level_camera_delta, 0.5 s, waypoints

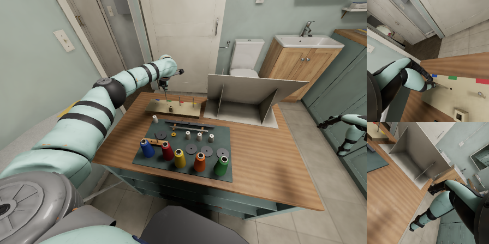R 424 326 207, 0 100 0, 21 0 98, 81, tips 13 -10 103, 18 89 104, 3 90 105. L -132 414 640, 0 100 -1, 60 -1 -80, 0, tips 13 -32 105, 14 -47 105, 6 -37 60. Base. Camera 559, -4 74 67, 100 5 0

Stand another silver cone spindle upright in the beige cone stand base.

R500500500t500500500 L500519501501500500500t500499500i500501500m500500500 B500500500
